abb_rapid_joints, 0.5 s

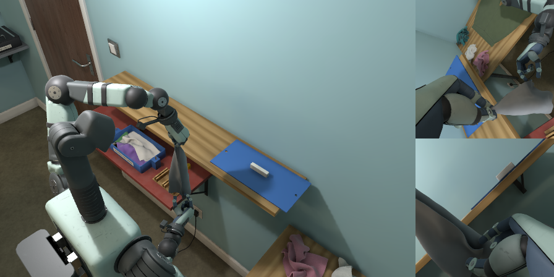R joints 26 31 81 130 -72 16 -86, 376 27 1083, 43 90 11, 90 -43 0, 16, tips 13 19 104, 13 59 105, 5 37 63, -9 34 56. L joints 162 22 52 105 40 -48 -76, 414 77 1305, 15 34 -93, -22 93 30, 0, tips 10 -36 105, 14 -43 105, 5 -38 53, -8 -36 47. Torso joints 840. Base. Camera -102 -579 2116, 52 51 -69, 71 -71 1
T_ROB_R: MoveAbsJ [25.7,30.8,81.3,130.4,-71.9,16.4,-85.6], vmax, fine, tool0;
T_ROB_R: g_MoveTo 15.9;
T_ROB_R: Set_thumb [12.5,19.3,104.5];
T_ROB_R: Set_index [13.0,58.9,105.4];
T_ROB_R: Set_middle [5.3,36.7,62.7];
T_ROB_R: Set_ring [-8.5,33.8,55.7];
T_ROB_L: MoveAbsJ [162.3,22.0,52.4,105.2,40.3,-48.5,-76.1], vmax, fine, tool0;
T_ROB_L: g_MoveTo 0.0;
T_ROB_L: Set_thumb [10.3,-36.0,105.1];
T_ROB_L: Set_index [14.0,-42.8,105.4];
T_ROB_L: Set_middle [5.4,-38.0,52.7];
T_ROB_L: Set_ring [-8.3,-36.0,46.8];
Set_torso [839.5];
Set_base [0.0,0.0,0.0];

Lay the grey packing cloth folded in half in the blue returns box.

T_ROB_R: MoveAbsJ [20.2,26.3,86.8,128.9,-70.0,16.2,-90.3], vmax, fine, tool0;
T_ROB_R: g_MoveTo 16.0;
T_ROB_R: Set_thumb [12.4,18.9,104.8];
T_ROB_R: Set_index [12.7,58.7,105.5];
T_ROB_R: Set_middle [4.4,36.8,62.3];
T_ROB_R: Set_ring [-8.5,33.0,55.7];
T_ROB_L: MoveAbsJ [162.4,21.9,52.4,105.1,40.4,-48.6,-76.2], vmax, fine, tool0;
T_ROB_L: g_MoveTo 0.2;
T_ROB_L: Set_thumb [14.3,-54.1,98.2];
T_ROB_L: Set_index [17.5,-24.5,97.4];
T_ROB_L: Set_middle [5.5,-38.0,52.6];
T_ROB_L: Set_ring [-8.3,-36.1,46.7];
Set_base [0.1,0.1,0.0];
